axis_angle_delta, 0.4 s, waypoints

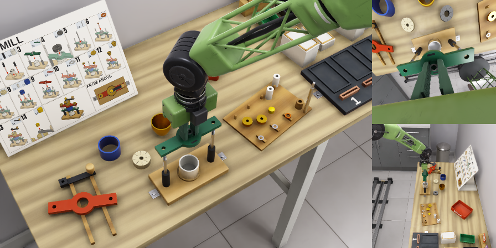R 897 115 178, 0 0 -100, -46 -89 -1, 17. Base. Camera 575 704 1099, 30 -53 -79, -87 -50 1

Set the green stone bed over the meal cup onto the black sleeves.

position: -0.1 -0.3 -3.8; rotation: -0.76 -0.65 0.02 1.2; gripper: 1.0
base: 0.0 0.0 0.0
